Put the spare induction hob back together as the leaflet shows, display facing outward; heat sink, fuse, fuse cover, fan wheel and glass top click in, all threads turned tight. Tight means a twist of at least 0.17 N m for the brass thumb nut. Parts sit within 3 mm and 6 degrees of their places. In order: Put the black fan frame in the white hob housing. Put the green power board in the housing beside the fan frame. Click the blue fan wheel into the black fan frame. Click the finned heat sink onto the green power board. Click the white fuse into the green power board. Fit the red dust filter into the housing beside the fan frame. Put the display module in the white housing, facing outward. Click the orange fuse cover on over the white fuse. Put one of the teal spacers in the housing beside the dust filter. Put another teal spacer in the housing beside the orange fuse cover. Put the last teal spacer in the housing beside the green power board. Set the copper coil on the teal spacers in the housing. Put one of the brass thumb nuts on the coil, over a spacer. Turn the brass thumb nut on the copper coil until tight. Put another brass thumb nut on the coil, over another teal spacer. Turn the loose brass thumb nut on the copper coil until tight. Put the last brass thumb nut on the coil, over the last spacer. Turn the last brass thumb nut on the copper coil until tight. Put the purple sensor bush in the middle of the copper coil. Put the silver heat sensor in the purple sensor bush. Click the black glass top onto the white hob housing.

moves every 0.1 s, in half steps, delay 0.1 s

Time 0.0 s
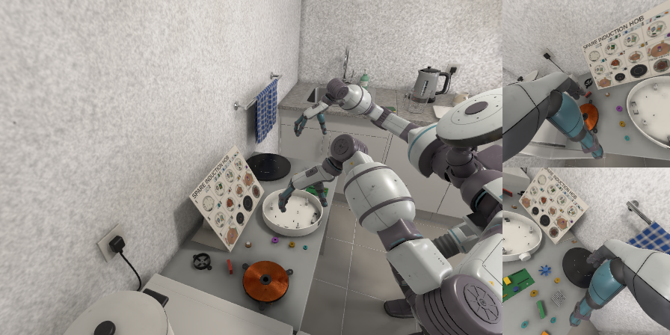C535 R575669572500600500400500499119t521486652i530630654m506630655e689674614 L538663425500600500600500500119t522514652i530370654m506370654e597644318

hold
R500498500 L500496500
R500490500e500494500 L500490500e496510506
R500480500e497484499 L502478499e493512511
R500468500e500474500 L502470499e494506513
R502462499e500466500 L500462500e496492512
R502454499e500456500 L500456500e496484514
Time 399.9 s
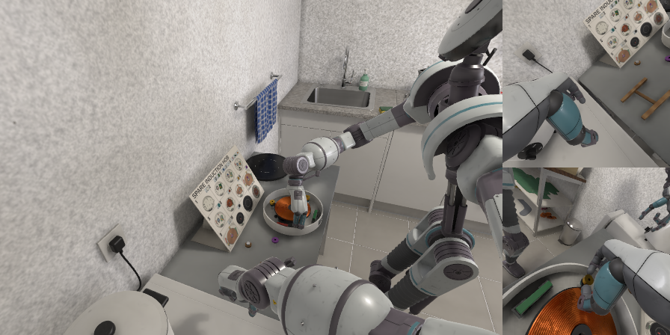C535 R541719459498600501501501400015t524532633i526581633m509555592e629667553 L482689355500600501577500436050t521490653i521394655m508446593e574584265

R505508496504394494500
R505508497505430496500i499505503
R504508498i499505503
R504508500504494498500i499506503
hold
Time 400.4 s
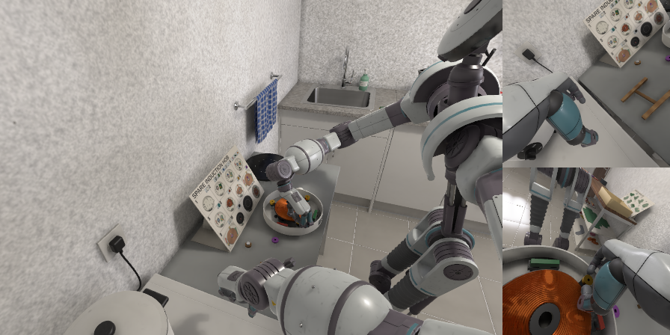C535 R541719458500600500557500418015t524532633i526582634m509555592e609662546 L481690355500600501577500436050t521490653i521394655m508446593e574584265

Ri499506503
Rt501501501i500501502m500500501
R504510498503506501500t500504501i500496501
R504510498503512501500t500505500
R501510502503510501500t500500499i500496501
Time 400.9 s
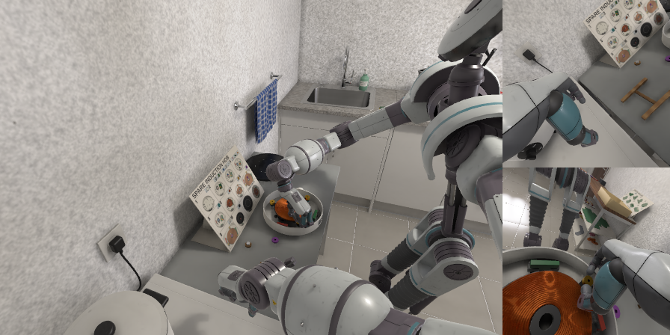C535 R542719458500600500556500417013t524534634i526580635m509555592e609662546 L482689355500600501577500436050t521490653i521394655m508446593e574584265

Rt501499499i501496500
Ri501496501
R501508502503508501500i500495500
R499510503503544501500i500495500
R498510505504582503500i501495500
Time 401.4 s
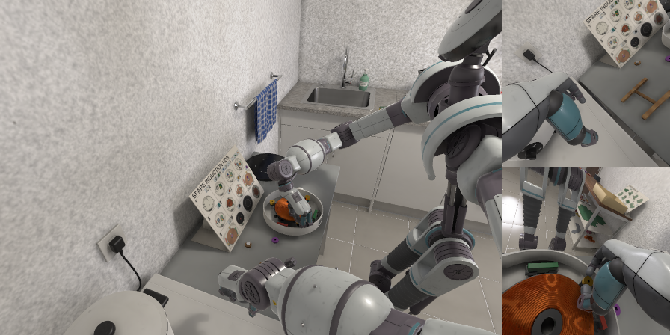C535 R542719458501600501549500413011t524533633i527575635m509555592e611662547 L482689355500600501577501436050t521490653i521394655m508446593e574584265

R499510507502604504500t500502500i500500499
R497510508502608504500t500504499i500498499m500500497
R495508509502606504500t500506498i500496497m500499496
R494508507502602504500t500504499m500500496
R497508508500600504500m500500496e597548481
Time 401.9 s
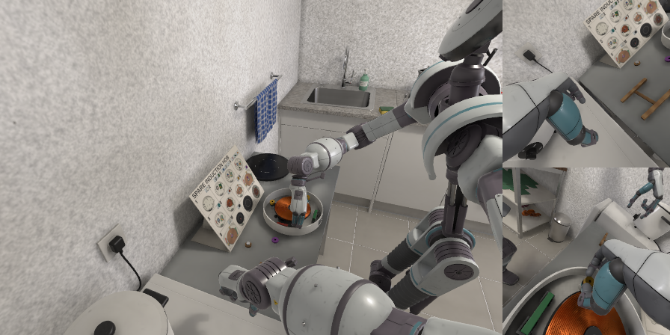C535 R542719458501600501464502407008t525536632i527576635m509554589e633668553 L482689355500600501577501436050t521490653i521394655m508446593e574584265

R498506510502600504500i501494498m500500496e592562457
R500506509502602504500m500500496e584576430
R502504508504606503500m500500496e575584405
R503504507502608504500m500500496
R503502507504610503500
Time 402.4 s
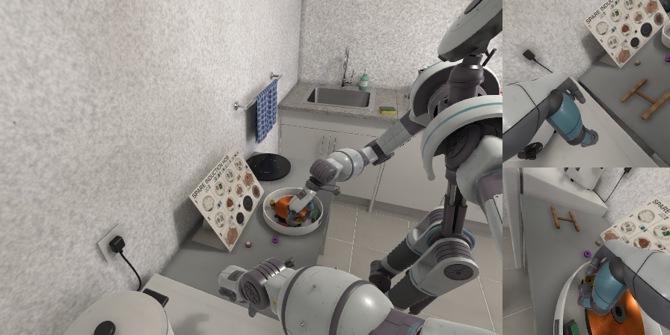C535 R542720459501600500404501471008t525537633i527576636m509555583e654684540 L482689355500600501577501436050t521490653i521394655m508446593e574584265

R505502506504610503500m500501497e530578347
R504502505504610503500e511566340
R506502504505608502500
R505502502505608502500e480538335
R506502499504610500500
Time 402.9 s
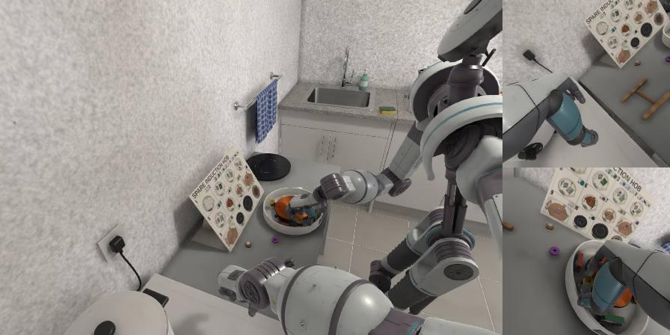C535 R543720460500600500421500561009t525536633i527576636m509556579e660703502 L482689355500600501577501436050t521490653i521394655m508446593e574584265

R505502497503610501500e453512343
R505502497504582500500
R503502496504540498500
R504500498
R504500498502502499500
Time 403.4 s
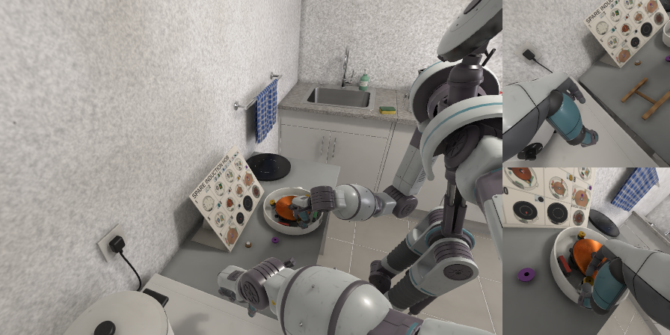C535 R543720460500600501476499597009t525537633i527576636m509556579e652706471 L481689355500600501577500436050t521490653i521394655m508446593e574584265

hold
Rt499502499m500500499
Rt500501500i501497499
Rt500499500i500499500m500500501
Ri500501500m500500501
Rt500499500
